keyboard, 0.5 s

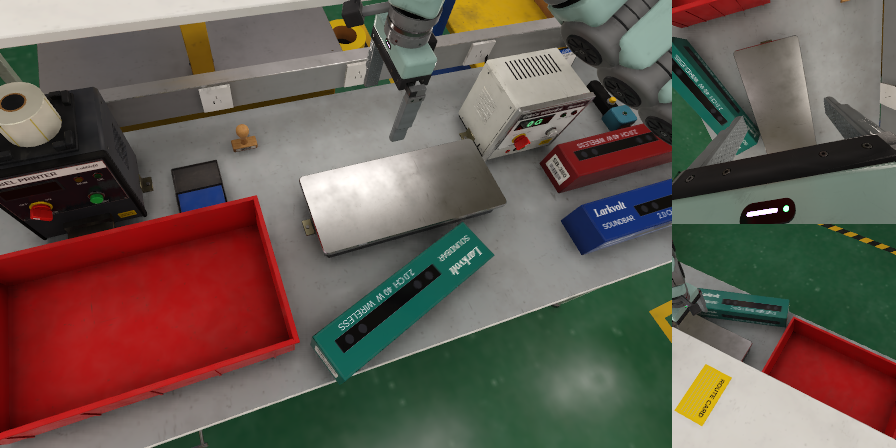R 137 519 477, 0 100 0, -32 0 95, 110. Base. Camera 867, 10 90 43, 99 -11 0

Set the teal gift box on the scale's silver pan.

> d20 f44 s51 q4
